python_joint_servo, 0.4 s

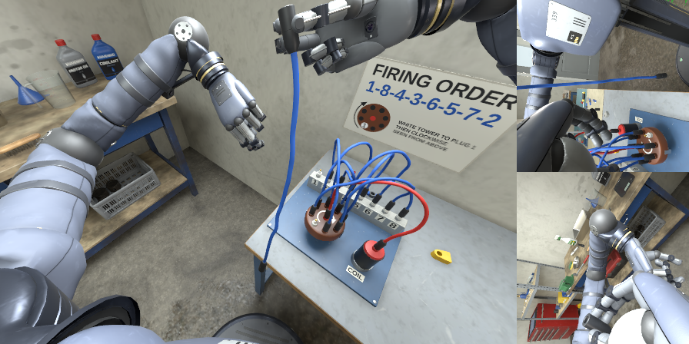R joints 94 33 -60 97 144 -62 76, 381 44 585, -78 62 1, 54 68 -50, 11, tips 16 33 124, 24 58 125, 7 59 125, -10 43 56, -22 42 51. L joints 77 43 -52 96 127 -94 -104, 471 115 361, 27 -51 -82, 89 46 0, 29, tips 15 -25 125, 24 -69 125, 6 -69 125, -10 -40 66, -22 -39 60. Torso joints 708. Base. Camera 127 19 638, 65 16 -74, 24 -97 0
right.servo_j([1.642, 0.576, -1.051, 1.699, 2.508, -1.080, 1.319])
right.gripper.move(0.011)
right.move_thumb(0.016, 0.033, 0.124)
right.move_index(0.024, 0.058, 0.125)
right.move_middle(0.007, 0.059, 0.125)
right.move_ring(-0.010, 0.043, 0.056)
right.move_little(-0.022, 0.042, 0.051)
left.servo_j([1.336, 0.752, -0.914, 1.670, 2.212, -1.638, -1.819])
left.gripper.move(0.029)
left.move_thumb(0.015, -0.025, 0.125)
left.move_index(0.024, -0.069, 0.125)
left.move_middle(0.006, -0.069, 0.125)
left.move_ring(-0.010, -0.040, 0.066)
left.move_little(-0.022, -0.039, 0.060)
torso.move(0.708)
base.move(0.000, 0.000, 0.000)

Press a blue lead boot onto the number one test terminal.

right.servo_j([1.643, 0.574, -1.052, 1.699, 2.508, -1.079, 1.320])
right.gripper.move(0.000)
right.move_thumb(0.018, 0.054, 0.116)
right.move_index(0.022, 0.049, 0.122)
right.move_middle(0.005, 0.049, 0.120)
right.move_ring(-0.011, 0.042, 0.056)
right.move_little(-0.021, 0.042, 0.051)
left.servo_j([1.335, 0.754, -0.913, 1.671, 2.212, -1.638, -1.820])
left.move_middle(0.007, -0.068, 0.125)
left.move_little(-0.021, -0.039, 0.060)
base.move(-0.013, 0.001, -0.209)
